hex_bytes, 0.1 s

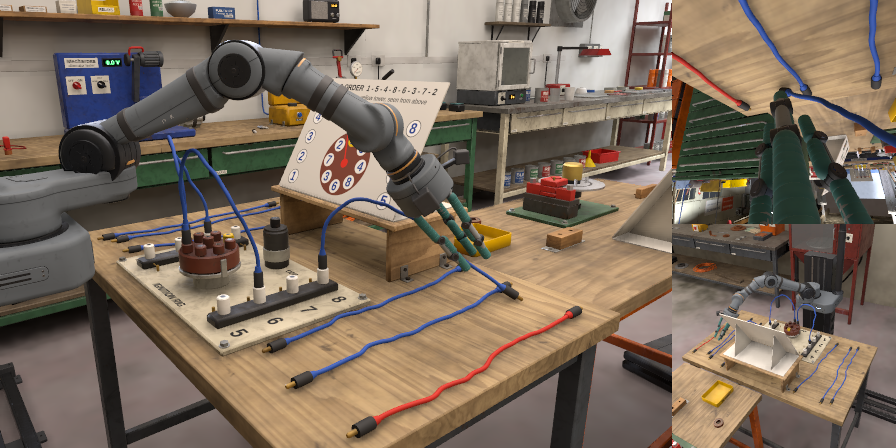R 243 344 945, 61 79 10, -67 44 60, 33. Base. Camera 446, 0 29 96, 100 1 0

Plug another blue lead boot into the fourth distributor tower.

7E57F38758037F982EBE3800800800
